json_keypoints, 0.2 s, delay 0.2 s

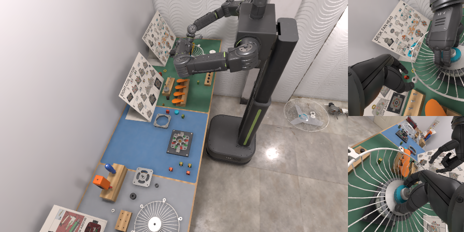R 452 -236 125, -1 0 -100, 22 98 0, 56, tips 12 5 105, 20 73 105, 5 74 105, -9 34 54, -18 34 48. L 517 -124 191, 1 0 -100, -80 59 -1, 15, tips 13 -20 104, 13 -59 105, 5 -37 63, -8 -34 55, -17 -33 50. Base. Camera 158 982 1127, 22 -53 -82, -96 -25 -9
{"right": {"points": [452.9, -236.7, 245.2, 443.8, -273.4, 125.2, 460.4, -199.4, 125.3], "thumb": [12.1, 5.0, 104.5], "index": [19.8, 73.5, 105.4], "middle": [5.2, 73.6, 105.3], "ring": [-8.7, 33.9, 53.6], "little": [-18.4, 33.7, 48.3]}, "left": {"points": [516.4, -123.7, 311.0, 503.3, -113.8, 190.9, 531.3, -134.5, 191.2], "thumb": [12.7, -20.4, 104.2], "index": [12.7, -59.1, 105.0], "middle": [5.4, -36.6, 62.5], "ring": [-7.9, -34.0, 55.3], "little": [-17.5, -32.9, 50.4]}, "base": [0.0, 0.0, 0.000]}

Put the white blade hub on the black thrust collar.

{"right": {"points": [452.9, -236.7, 255.4, 443.8, -273.6, 135.4, 460.5, -199.3, 135.5], "thumb": [12.4, 4.6, 104.5], "index": [19.8, 73.7, 105.4], "middle": [4.9, 73.3, 105.3], "ring": [-8.7, 33.8, 55.1], "little": [-17.5, 33.6, 49.8]}, "left": {"points": [517.1, -123.9, 320.4, 503.9, -113.8, 200.3, 531.8, -134.4, 200.5], "index": [12.6, -59.0, 105.0], "middle": [5.7, -36.6, 62.2], "ring": [-8.0, -33.5, 54.8], "little": [-17.8, -33.0, 49.8]}, "base": [-0.1, 0.1, 0.000]}
